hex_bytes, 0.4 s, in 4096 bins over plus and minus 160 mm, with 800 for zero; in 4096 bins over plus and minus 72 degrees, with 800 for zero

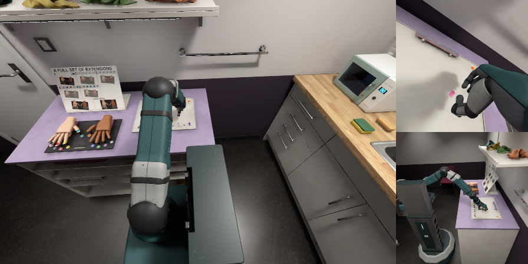R -123 742 757, -13 99 0, 21 3 98, 11, tips 17 28 105, 18 64 105, 6 43 73. Base. Head -94 52. Camera 781, 0 78 62, 100 0 0

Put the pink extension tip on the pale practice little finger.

80380682D7CF843841CDE7F676683E7E98A384B80380182E800800800800800
